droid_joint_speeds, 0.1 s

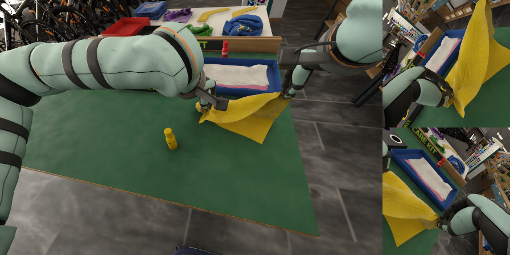R joints 134 68 -86 120 -128 96 -126, 545 -106 143, 0 0 -100, 100 -1 0, 0, tips 15 39 103, 18 53 104, 4 42 106. L joints 111 60 -67 122 98 -100 107, 540 65 82, 0 0 -100, -98 22 0, 0, tips 15 -44 101, 18 -51 104, 4 -38 103. Torso joints 81. Base. Camera 272 21 358, 58 20 -79, 21 -97 -9

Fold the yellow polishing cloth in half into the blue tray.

[0.02, -0.01, 0.00, -0.08, 0.03, 0.00, -0.07, 1.00, 0.000, 0.000, 0.000, 0.000, 0.000, 0.000, 0.000, 0.000, 0.000, 0.12, 0.12, 0.03, -0.06, 0.20, -0.07, -0.01, 1.00, 0.000, 0.000, 0.000, 0.000, 0.000, 0.000, 0.000, 0.000, 0.000, 0.000, 0.000, 0.000, 0.00]
